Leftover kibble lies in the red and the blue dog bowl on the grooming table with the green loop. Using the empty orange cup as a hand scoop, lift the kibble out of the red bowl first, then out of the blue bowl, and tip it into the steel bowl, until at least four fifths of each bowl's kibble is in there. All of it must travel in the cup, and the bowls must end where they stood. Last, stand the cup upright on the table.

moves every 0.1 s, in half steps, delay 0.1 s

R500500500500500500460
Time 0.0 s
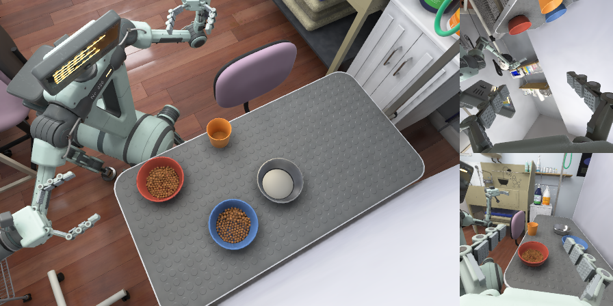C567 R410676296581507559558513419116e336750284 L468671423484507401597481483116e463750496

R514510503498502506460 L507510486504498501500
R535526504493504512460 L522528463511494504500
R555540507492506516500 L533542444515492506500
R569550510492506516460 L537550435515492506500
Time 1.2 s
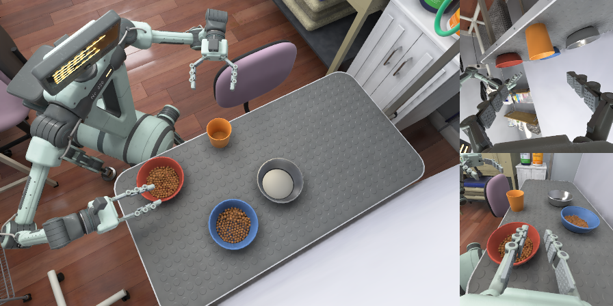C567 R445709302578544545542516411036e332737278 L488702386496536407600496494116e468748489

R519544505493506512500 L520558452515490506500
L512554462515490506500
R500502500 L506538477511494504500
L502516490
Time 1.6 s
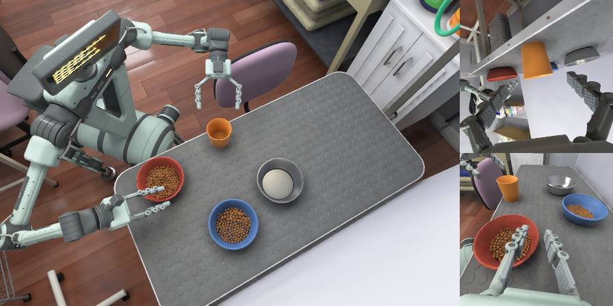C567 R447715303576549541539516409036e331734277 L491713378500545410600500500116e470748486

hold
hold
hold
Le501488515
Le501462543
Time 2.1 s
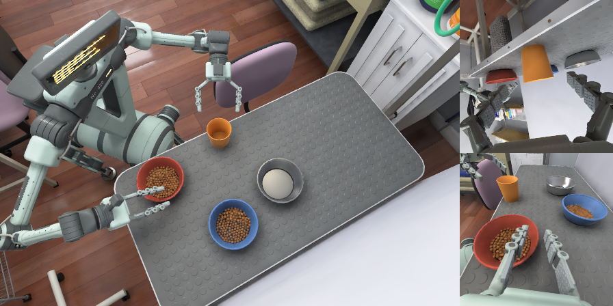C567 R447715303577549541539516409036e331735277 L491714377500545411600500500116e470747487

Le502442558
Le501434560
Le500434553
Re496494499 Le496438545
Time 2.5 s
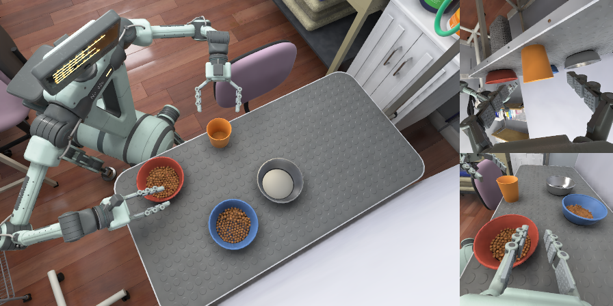C567 R447715303577549541539516409036e331735277 L491714377500546411600500500116e471734499

Le494442538
Le494442534
Le495440530
Le495446524
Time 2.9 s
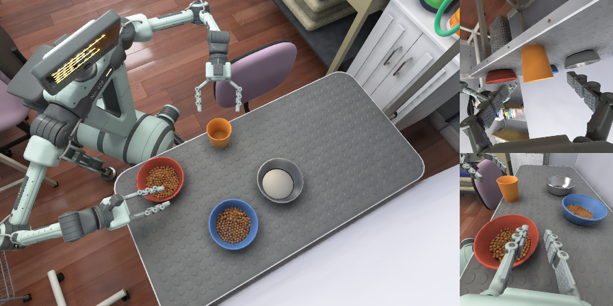C567 R447715303577549541539516409036e331734277 L491714377500545411600500500116e470724505

Le493454519
hold
hold
hold
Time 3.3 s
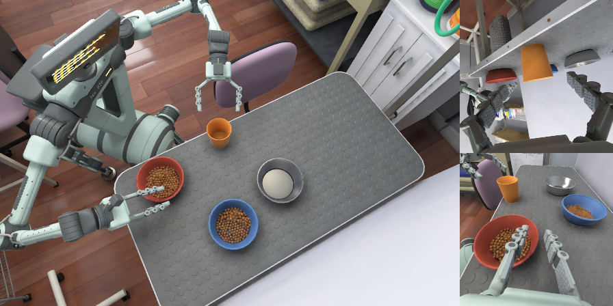C567 R447715303577549541539516409036e330734278 L491713377500545411600500500116e469714509

hold
R500502500 L501502496
R505514504 L501520479
R512526509 L502538460500498500500
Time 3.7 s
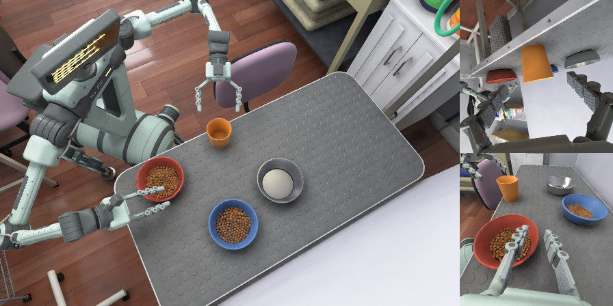C567 R447715303577549541539516409036e330734278 L491714377500545411600500500116e469715508

R514530509 L502544449
R512530509502500501464 L500544449500500500460e523514466
R512530509 L499536457500500500460
R511526506 L500524470500500500460
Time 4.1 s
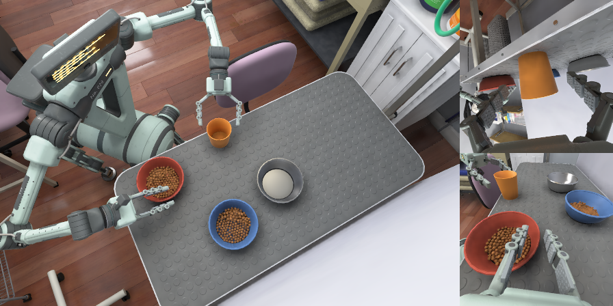C567 R450722305576549542539517409036e330736278 L492724366500545411600500500116e475719500

R505512504 L501512485
R501504503
L500500500500500500460
L498500499500500500467
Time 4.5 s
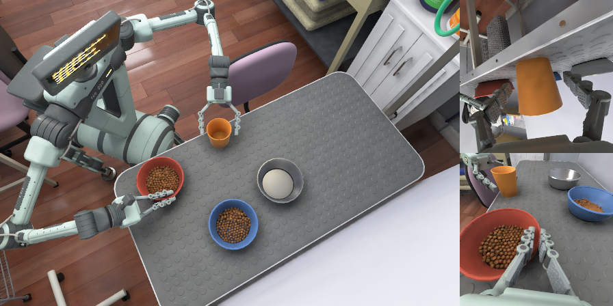C567 R451725306576549542539517409007e330736278 L492726363500545411600500500093e475720498

L500500500
hold
hold
L499500502500498500493
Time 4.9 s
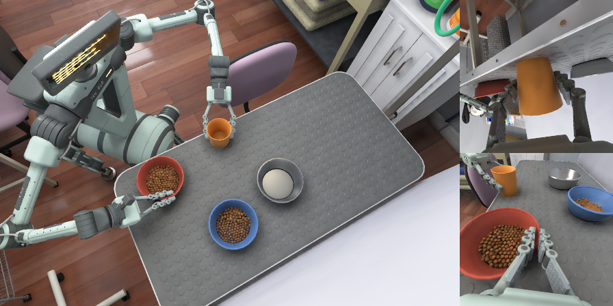C567 R451725306576549541539516409006e330736278 L492726362500545411600500500073e475720498

L499500502500500500504
L500500500
L500500500500500500500
L500500500
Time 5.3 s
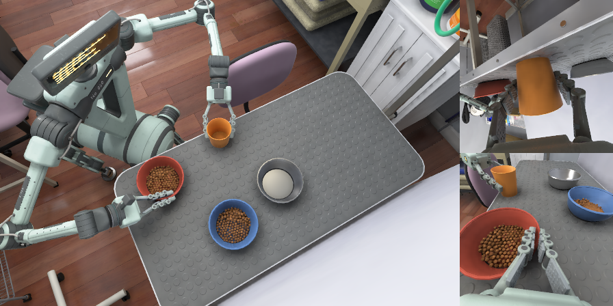C567 R451725306576549542539516409006e330736278 L492726363500546411600500500073e475720498

hold
R500498500
R500490500e498486499 L500490500e500490500
R500476500e498472499 L500476500e500476500
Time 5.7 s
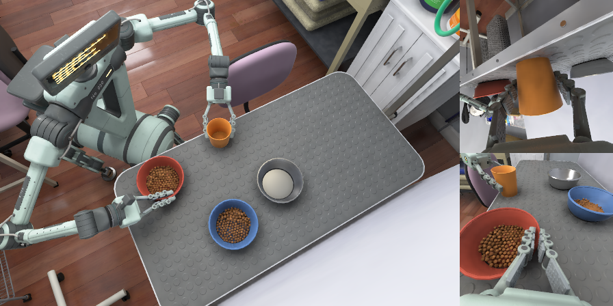C567 R451725306576549542539516409006e330736278 L492726363500546411600500501073e475720498

R500460500e501460498 L500460500e500464500
R498450499e503454497 L500450500e501458498
R498452499e501456498 L500452500e501456498
R500458500e501460498 L500460500e500458500
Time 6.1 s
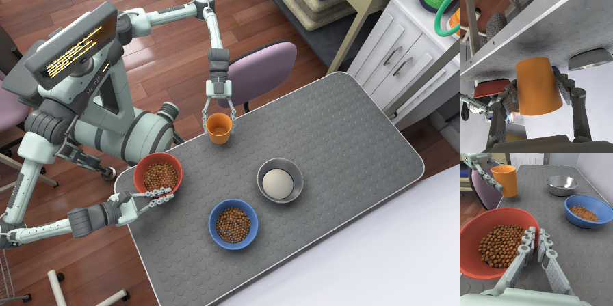C567 R451714306576549542539516409006e330726278 L492715363501546411600500501073e476710498

R500464500e500464500 L500466500e499464502
R500466500e500466500 L500466500e499466502
R500466500e502466501 L500466500e500466500
R500468500e499468502 L500468500e497466501
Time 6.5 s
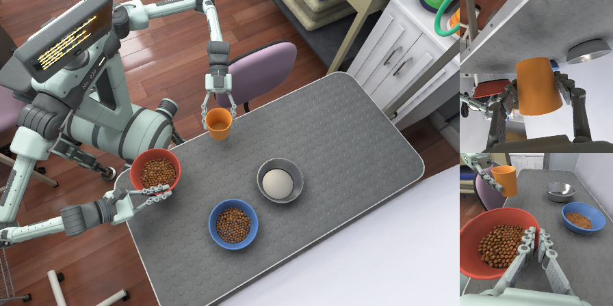C567 R451707306576549542539516409006e330720278 L492709363500545411600500501073e476704498

R500478500e498476506 L500480500e497472503
hold
hold
R500500500
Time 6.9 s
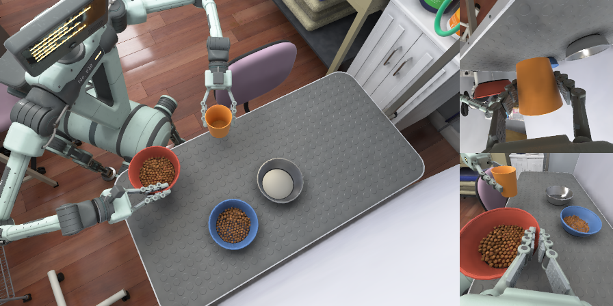C567 R451704306576549542539516409006e330715279 L492706363500546411600500501073e475698498

hold
hold
R523498496 L498490499496496516500
R546498491 L497484501493494530500
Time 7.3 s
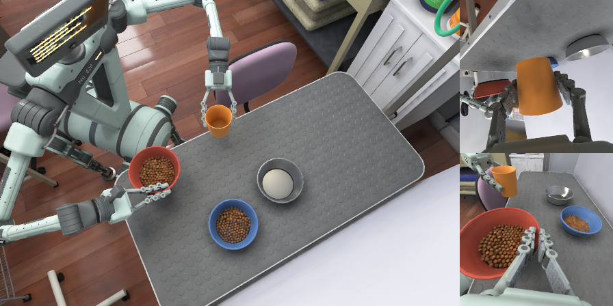C567 R453704306576549542539516409006e331712277 L492704362499544410600505502073e475698498

R544498491 L499486502495494526500
R534498493e509438480 L500492500496496518500
R530498494e504424482 L498492499496498516500
R526500486e497392486 L499492502496498516500
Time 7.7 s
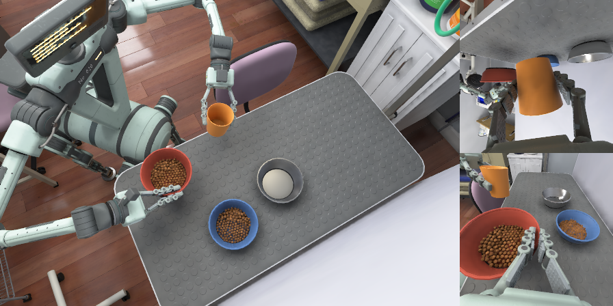C567 R462704304576549542539516409006e334696272 L491702363495541409597522505073e475699498

R528498487500500500500e503362491 L499492502496496516500
R533486497487498500500e527358497 L497488501496494522500
R533472502470496500500e537380503 L497484501493494531500
R531466503464494500500 L496484501491494535500
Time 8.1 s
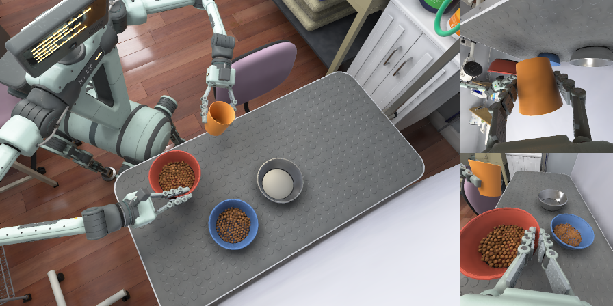C567 R468702303576552539540510409006e336674271 L491700363493537408593536507073e475700499

R531466503465492498500 L496482501493492536500
R530468505465492496500 L495482502493492536500
R530470507465492496500 L495482502491492537500
R531470509465490496500 L495482502491492537500
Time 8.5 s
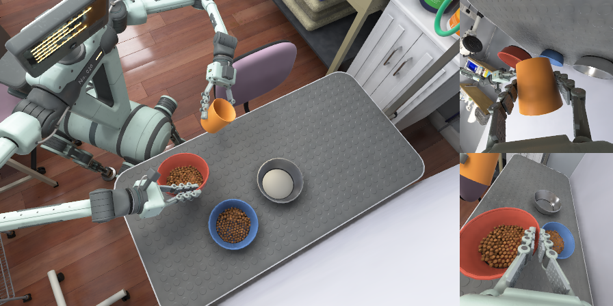C567 R476694304575561526546480414006e346649275 L490696363489527404576564509073e473702500

R530472511465490498500 L492482504493494536500
R530476511465490498500 L492482504493494536500
R529478513465488496500 L492482504493492536500
R527480514468486495500 L491484501491492537500
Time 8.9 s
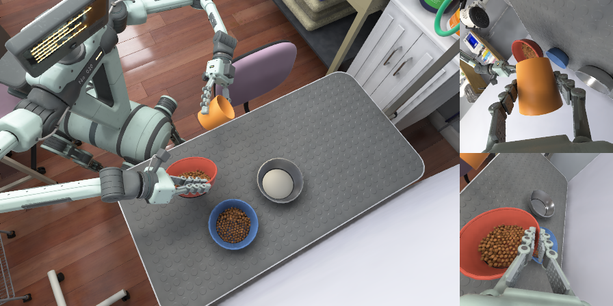C567 R482689306575565516551459425006e353638280 L489692364487520403558581509073e472702501

R526482516468486495500 L489484502491492537500
R527484519466486494500 L490484503493492536500
R525484518469488493500 L490484505493494536500
R508486507483492483500 L488486504493494536500
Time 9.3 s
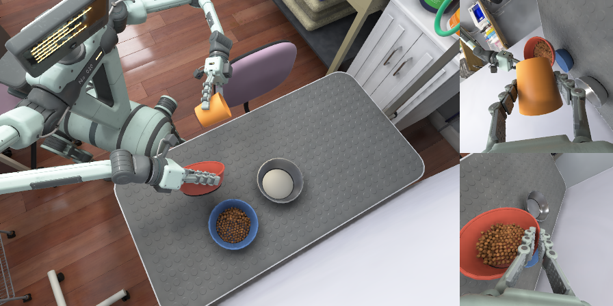C567 R489685310577564506556437446006e361625289 L486688364489509401528596506073e470703505

R489486496497494473500e463508495 L489486502493492536500
R476490489509496469500e445550463 L485486501491492535500
R474494488516498468500e439598435 L485486501491494535500
R474498488518500468500 L487488502493494538500
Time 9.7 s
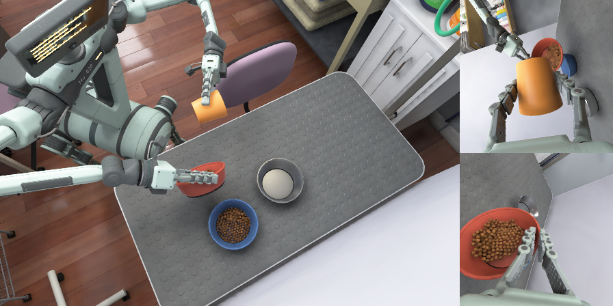C567 R485683309589544511542428445006e351636281 L483685365494500400500600500073e468702507

R473500488518500468500 L485488499493492536500
R475500487519500466500 L484490498493492536500
R476502485516500468500 L485492499494494534500
R483502489510500478500 L490496498495496524500
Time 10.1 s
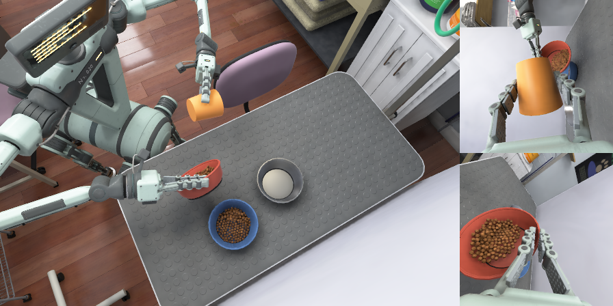C567 R479683306597519515524428435006e339670270 L480683365500494400473596494073e467697510

R491500495506500489500 L494498500498498512500
R496498501505500493500 L497498501498498506500
R496500499502500494500 L498500499498498506500
R495502496502500494500 L497500497498500506500
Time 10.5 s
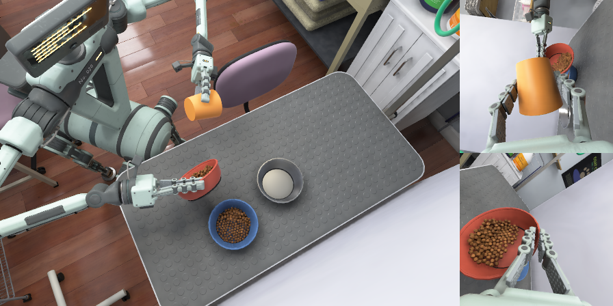C567 R478684305598512515519429432006e336678270 L479683364503492400466594492073e468696510

R496500499502500494500 L496498499498500506500
R496500499504500495500 L498498499500498506500
R494500498504500495500 L498500499500498506500
R494500493502502494500 L498500499500498506500
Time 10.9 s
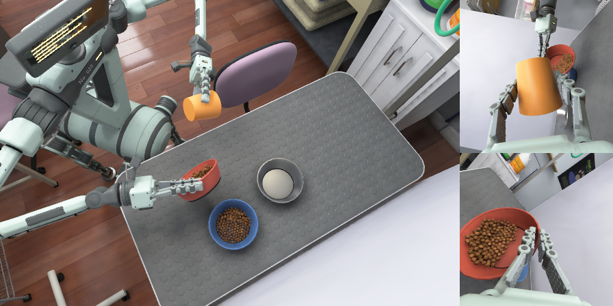C567 R477684304599507515516430431006e335681271 L479683364504492400461592491073e468694510

R493500491502502494500 L498498499498498506500
R494500493504500495500 L498498499498500506500
R496500501504500495500e495508502 L496498499498500506500
R499502508506502496500 L495500496498498512500
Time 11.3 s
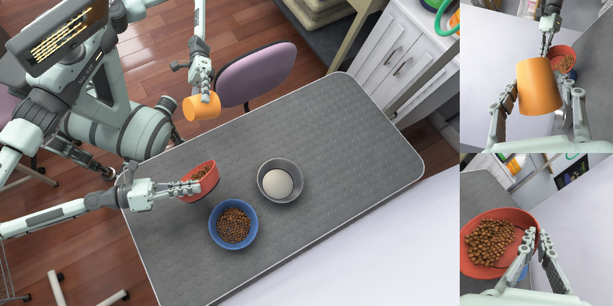C567 R476684303599504515513431429006e333683271 L478682364505491401458590490073e468694510

R500506517513504498500 L490500492495494526500
R503506520514504503500 L491498490493494530500
R506500519509504510500e515458495 L495496492496496522500
R507500515506504513500e519436494 L496500494498496516500
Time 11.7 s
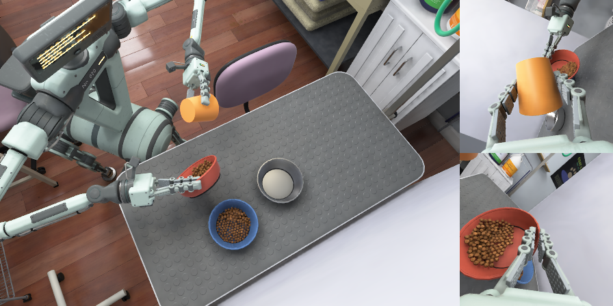C567 R477685307599505512513437423006e336683270 L477682362511488401442580484073e470691508

R508504514503504514500e522436497 L496504494499496515500
R509510516505504515500 L496502492497498514500
R511506521508506520500 L497502490495496519500
R515510529511510528500 L497502486493494530500
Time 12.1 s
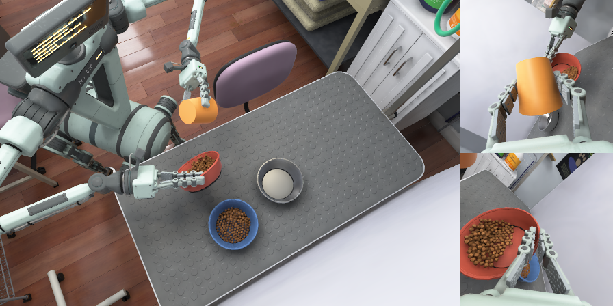C567 R479687311598517509517443420006e341669270 L476683360515487402433571480073e472690505

R517510534512512530500 L497500484493494536500
R515512533514512531500 L497502484493492538500
R512514530516514531500 L499504485493492538500
R511514529517516530500 L500504483493492536500
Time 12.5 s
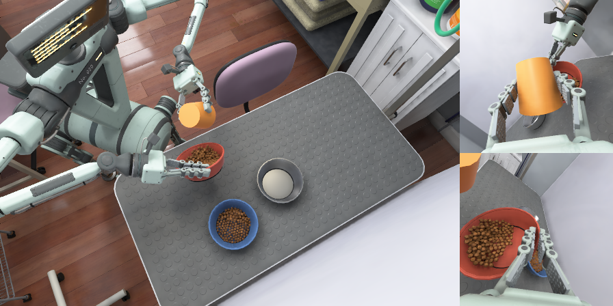C567 R482690318592540502521456413006e354645276 L475683356525488404417548472073e476691499

R507510522511512521500 L502502484493492536500
R501504509505504508500 L502502484493492536500
L501504481491494535500
L502504482491494535500
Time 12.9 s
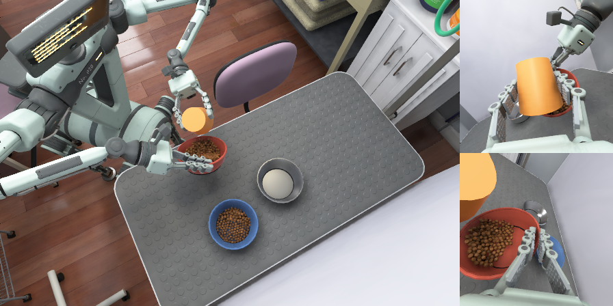C567 R483691321588548500520463410006e359637280 L476684353532490406409525466073e479693494

L504502489495494526500
L499500496498498512500
R500498500502500501500 L498500499
hold
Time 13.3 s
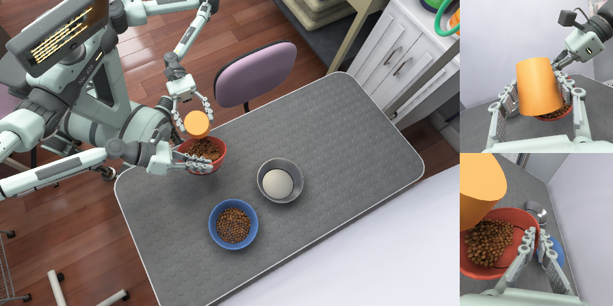C567 R483691321588548500520463409006e358637280 L476684351537492407408509463073e481696488

hold
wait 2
L501502498
L501514485496498499500
L503530474492498499500
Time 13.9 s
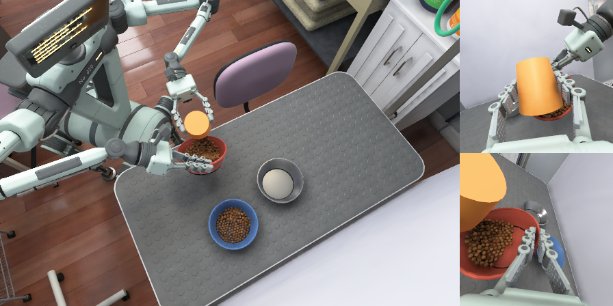C567 R483691321587548500521463409006e358637280 L476686350537491408408509462073e481698487

L505536468490500498500
L505534470490500498500
L503534474492500499500
L503532475494500498500e496536477
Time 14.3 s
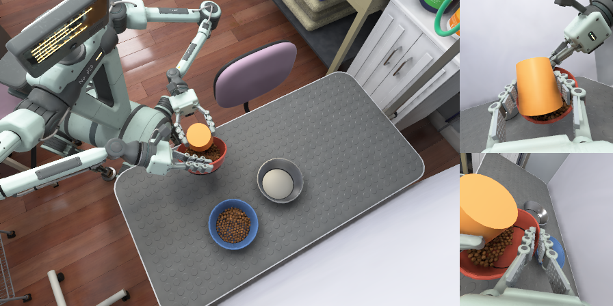C567 R483691321587548500521463409006e358637280 L477694343537484409408507461073e480711480

L505520476496500499500
L504510478
R500500500502500501500 L502506490514500503500
R500502500504500499500 L499508504530500505500
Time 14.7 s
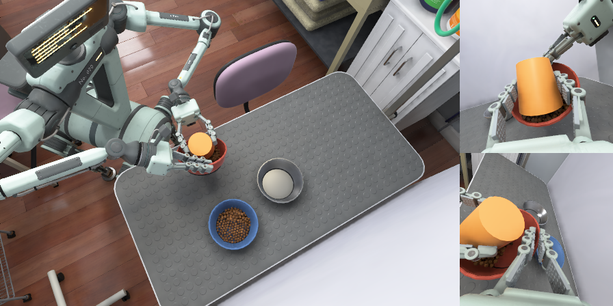C567 R483691320587549500521463409006e359637280 L478697339537486408408508461073e481712476

R499500497508500501500 L498508506538500506500
R499502496510500502500 L499506502538500507500
R501502496510500502500 L501506498538500507500
R499504496510500502500e497502501 L499506496538500506500e511390481
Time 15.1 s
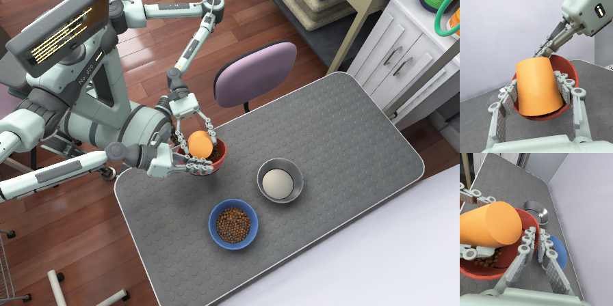C567 R483692320587549503521468408006e358638280 L478698339537514408408514465073e486690475

R500504494512500502500 L500504494538500506500
R501506492514500503500 L500504494538498507500
R501508492514500503500 L500506494538498507500
R502510490516500502500 L501508492538500507500
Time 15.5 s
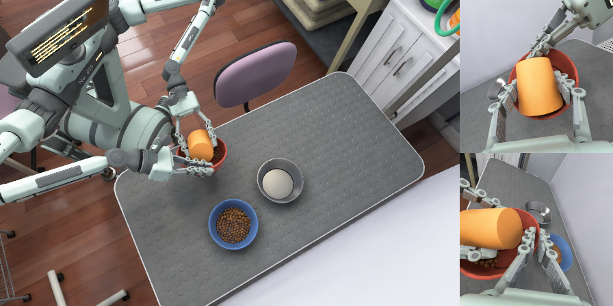C567 R483694319586550506521475405006e357639279 L478699338537538415407519468073e486672470

R502512490518500502500 L502508494538500507500
R502512490519500505500 L502508494536500507500
R502512490522500504500 L501506492536498507500
R500514489522500504500 L501508492538498507500e481446446
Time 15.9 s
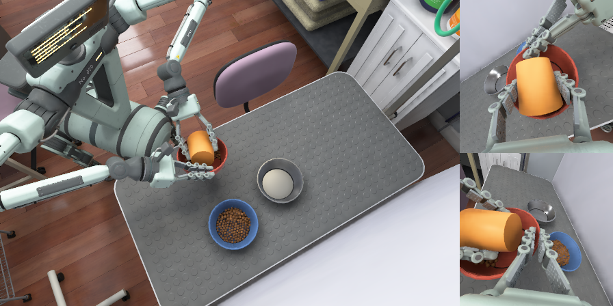C567 R484696317585550513521489403006e356641278 L479700336534562429406522475073e484655462

R500516489524500505500 L501510492538500506500
R501516492524500505500e504484508 L502508494537500505500
R501516492524500505500e504494501 L502508494536500507500
R501516492525500503500e500518489 L500510494538500507500
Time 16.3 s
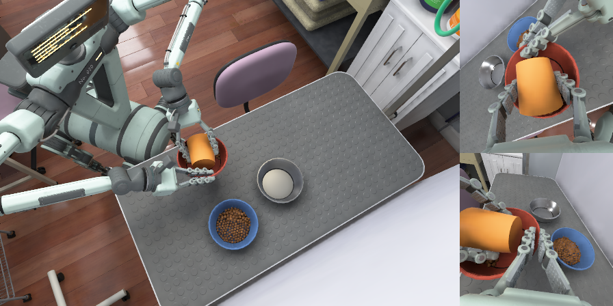C567 R484700315584550521521506402006e356640278 L479701334531581450405525481073e480645449

R502516494525500503500e493556472 L501508496538498507500
R501516496524500505500e488584462 L501508496537498505500
R499516496524500505500e487586465 L499506497537500505500
R499516496523500502500 L499502497536500507500
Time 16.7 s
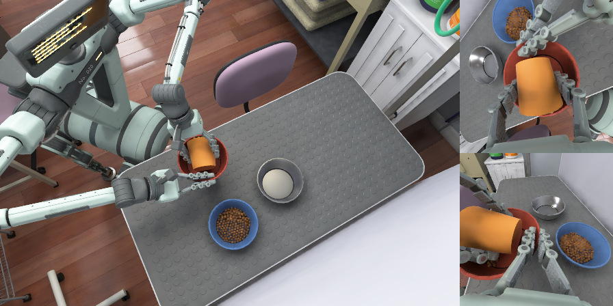C567 R484705314582548531521524405006e355653272 L480702332526594478404524489073e474642430

R499514496521500501500 L499498497536500507500
R499512496518500502500 L499496497538500506500
R499510496514500503500 L499492496538500506500
R499508496510502502500 L500486494537500505500
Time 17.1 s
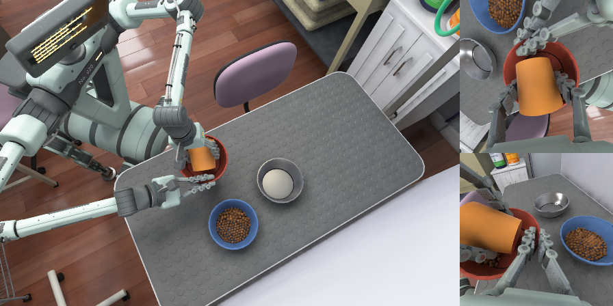C567 R484707314581545537521537409006e354663269 L480701331521598506402521496073e467643413

R501504498 L502476488533500504500
R500498500498500499500 L502464488527498501500
R499488502488498498500 L501438503511500500500
R499480504478498496500 L506418517495504496500e490456522
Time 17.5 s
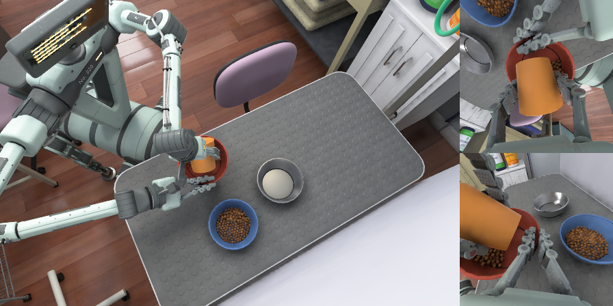C567 R484707313582546535520534408006e354661270 L480692330518595525402519500073e457645399

R499474508472500496500 L537432509487512489500e501460532
R500476506474502497500 L570464489487522484500e506484519
R499486502484500498500 L591492474488528481500e509502510
L595506467489528477500e511510506
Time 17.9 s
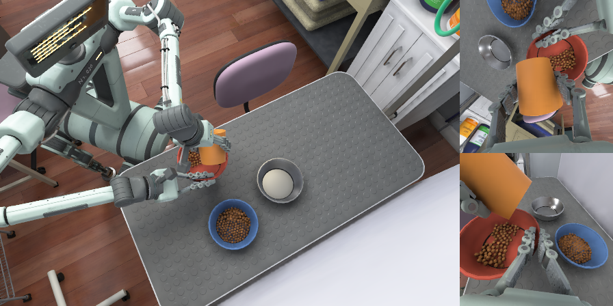C567 R484702314583549526521516404006e355646275 L493682329531594512405529512073e458640403

L592518459487528476500
R501498498498500499500 L591532455487526478500
R503488492487494502500 L587546453488524481500
R503476486473490503500 L583552449488522481500
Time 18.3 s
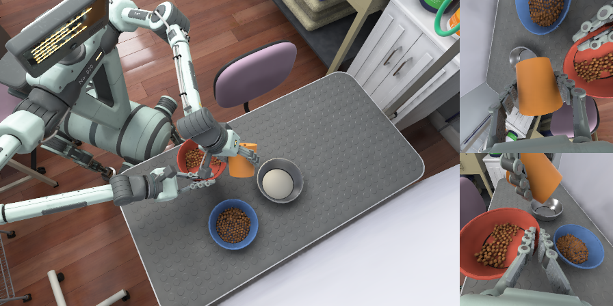C567 R484702314583550526522513403006e355645276 L511687321544590499413543525073e460644403

R502472484470488502500 L577556447485520482500e515542488
R504474489470488500500 L571554452487520484500e511542487
R503484492483492500500 L543534469491512490500
L515512488496504494500
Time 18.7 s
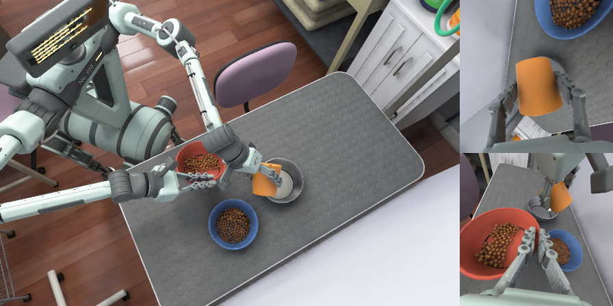C567 R485696311580556521531492405006e355645276 L527699311553583484424556533073e463655399

hold
hold
R500500500500500500500
hold
